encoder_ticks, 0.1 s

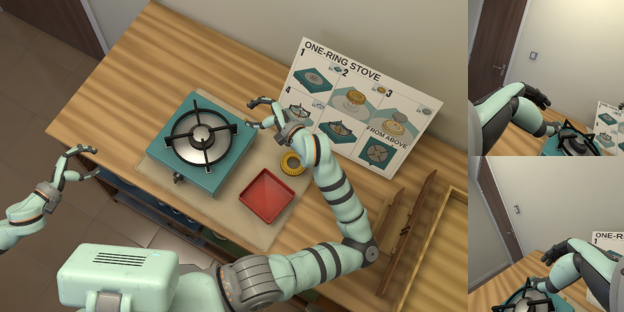R joints -1 66 39 125 -115 66 -129, 448 -368 311, 43 76 -49, 89 -45 8, 34, tips 13 16 105, 18 62 105, 3 64 105. L joints 52 63 -38 133 43 -36 123, 456 37 289, 5 -94 -32, -97 3 -23, 34, tips 13 -16 105, 18 -62 105, 3 -64 105. Torso joints 227. Base. Camera -35 -167 1340, 35 -11 -93, -31 -95 0
2039,2797,2495,3465,738,2804,576,34,13,16,105,18,62,105,3,64,105,2636,2767,1621,3565,2539,1642,3443,34,13,-16,105,18,-62,105,3,-64,105,227,0,0,2048

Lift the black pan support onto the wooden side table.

2048,2828,2435,3432,753,2790,513,37,13,15,105,18,64,106,3,64,105,2722,2670,1538,3513,2562,1533,3442,36,13,-15,105,18,-64,106,3,-63,105,227,0,0,2048
